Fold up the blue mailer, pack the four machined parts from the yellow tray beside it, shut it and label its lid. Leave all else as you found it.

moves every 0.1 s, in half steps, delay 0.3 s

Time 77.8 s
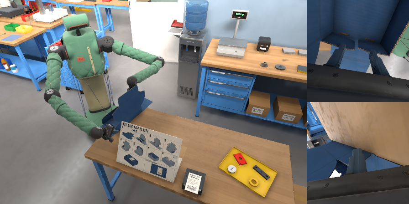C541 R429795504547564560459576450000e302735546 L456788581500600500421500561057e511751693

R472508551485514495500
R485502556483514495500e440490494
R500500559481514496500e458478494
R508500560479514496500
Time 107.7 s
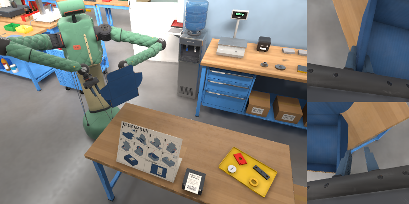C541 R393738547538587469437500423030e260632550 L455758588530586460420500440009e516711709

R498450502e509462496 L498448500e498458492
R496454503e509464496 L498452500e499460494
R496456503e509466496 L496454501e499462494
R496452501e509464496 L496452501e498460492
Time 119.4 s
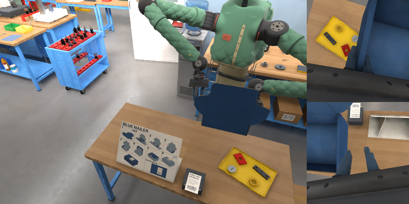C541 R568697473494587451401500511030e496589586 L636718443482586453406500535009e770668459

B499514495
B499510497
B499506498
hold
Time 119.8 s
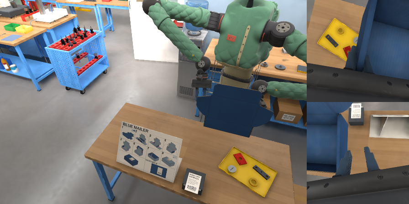C541 R571697472493587451401500514030e503589586 L638718440481586453407500537009e773668451

hold
hold
R480514520502490502503 L488518511500502500500
R459534537507480503506 L477544517500504500500
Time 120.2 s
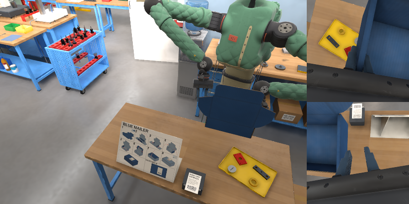C541 R573697471493587451401500514030e506589586 L640718439481586453407500538009e775668449

R434554554509470504500e456554554 L461572528500508500500
R418564566511464504504e447574570 L452584532498510502500
R409572574513462505500e442592583 L444594538500510502500
R407574576513460505505e449594582 L445596540500510502500
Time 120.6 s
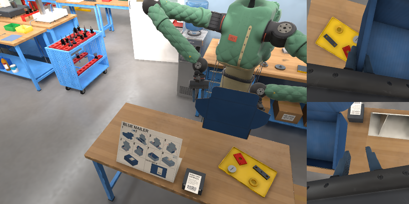C541 R567702476496589454400498504036e503591590 L636724441480586454408501540009e772671449

R411572575513458505500e462586573 L446594537500510500500
R411572573513458505504e467584576 L450596537500510500500
R409574574514458507500 L448598537500510502500
R409576576514458507505e481564559 L448598537500510502500e436562509
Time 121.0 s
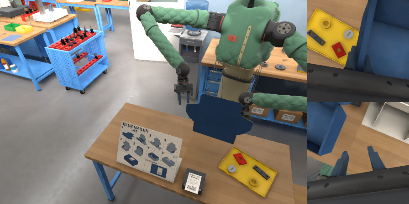C541 R548718490505592462403496476046e491608608 L625745448477587455411500546009e762683449

R413572573514458507500 L448594535500510502500e436556509
R409574574515458505504e490554541 L448598535500512502500e435558513
R412568569513460505500e492568540 L448596535500512502500e436558517
R419566565513462505500 L448596537500510502500e435558520
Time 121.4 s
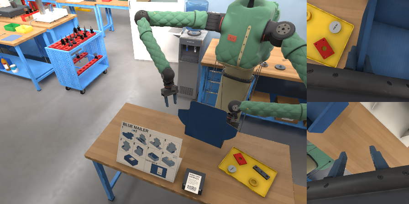C541 R529733506511596474415495447055e486621625 L614766455474587457415500552009e751695450

R436554556509470506500 L452592534500508502500e437554521
R457534537507478505500 L463586528500508502500
R480516520 L479570517
R497502507502496502500 L493550507500502500521
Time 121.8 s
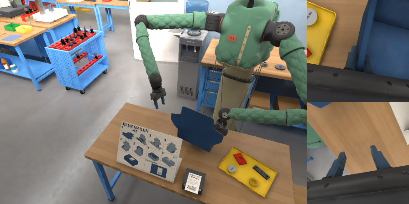C541 R511749520513598487433499425059e484633637 L602787463471587459419500559009e738707453

L502526502
hold
hold
L500498502
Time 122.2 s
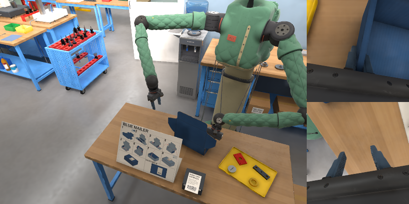C541 R506752524513599490439500421059e484634639 L598801466470587460421501561015e732715458

hold
hold
hold
hold
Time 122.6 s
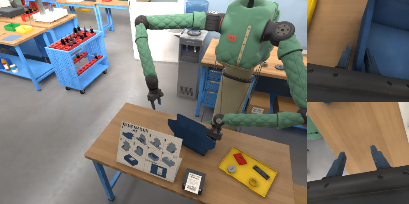C541 R506752524513599490439500421059e484634638 L597801466470587460421501561030e731716458

hold
R504496499 L504498499
R506496499 L505498497
R506496499
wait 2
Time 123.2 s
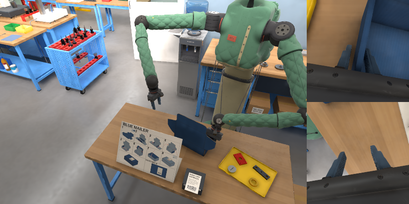C541 R506752524513599490439500421059e484634638 L598801465470587460421501561030e731716458

L511474512
L521448522e512482489
R504496501 L533420530500500502500e523470483
L544408526502498500506e533462481
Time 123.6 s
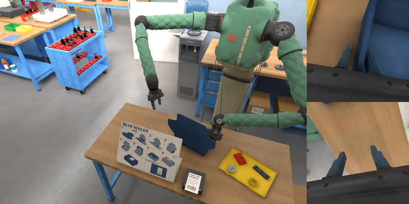C541 R506752523513599490439500421059e484634638 L598801465470587460421501561030e732716458

L560422492505492497500e545458483
L571444449511488496512e558448482
L576468413513484495500e562444483
L571486400515484493507e554448487
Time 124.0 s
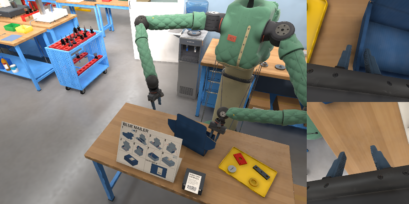C541 R507752523513599490439500421059e484634638 L604787470470587461420500561030e738710455

L572496393515484493500e547452490
L570498392515482493506
L570494394513482493500
L571494396513484493506
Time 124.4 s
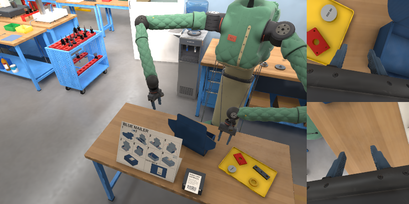C541 R507752523513599490439500421059e484634638 L618779455477591466415498552049e752699452

L571496396515484493500e523466493
L571496396515482493506e515470493
L570494394513482493500e509476494
L569500398513484493505e503484495
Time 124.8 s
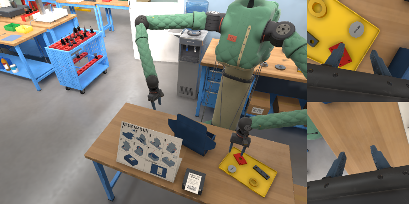C541 R507752523513599490439500421059e484634638 L632779433486595473409498541061e762690452

L561516408513486493500e491496494
L550534426511488494500
L530546457505492497500
L511546483
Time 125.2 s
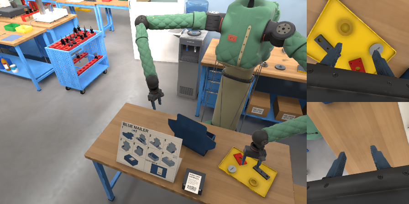C541 R507752523513599490439500421059e484634638 L647779410493598482404499529072e767684451

L502530500
hold
hold
hold
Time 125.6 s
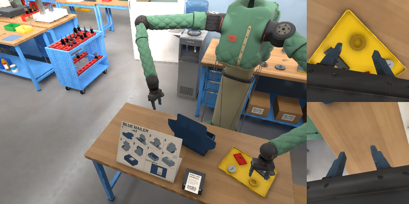C541 R507752523513599491439500421059e484634638 L654788399496599487403500524072e765686451

hold
hold
L498498502
L496496503
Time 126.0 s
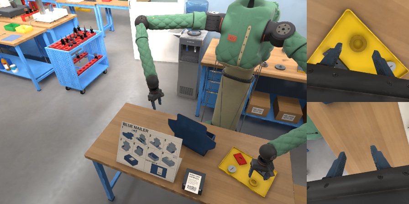C541 R507752523513599490439500421059e484634638 L654790399497599486403500524072e765687451

hold
hold
hold
L501514504
L499532504
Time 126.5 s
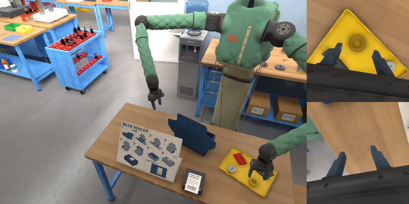C541 R507752523513599491439500421059e484634638 L653790399497599486403500524072e765687451

L499546504
L498548502
L500542502e467524499
L498532502
